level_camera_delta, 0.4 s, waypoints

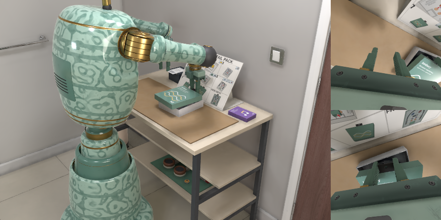R 148 761 1721, 1 100 0, 56 -1 -83, 34. L -10 693 1878, 0 100 1, 78 0 -62, 40. Base. Camera 844, 0 45 89, 100 1 0

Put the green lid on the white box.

R501500510500486500493 L500500500 B500500500
